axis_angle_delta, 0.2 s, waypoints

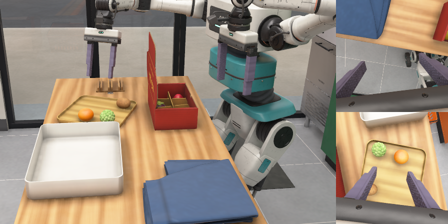R 612 -98 163, 21 25 -94, 79 -61 1, 72. L 339 365 249, 0 0 -100, 0 -100 0, 128. Base. Camera 1058 1345 691, -41 -81 -41, -90 44 3

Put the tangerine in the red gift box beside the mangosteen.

right position: 4.3 1.9 -2.8; rotation: 0.26 -0.21 -0.94 8.0
left position: 0.0 0.0 0.0
base: 0.0 0.0 0.0
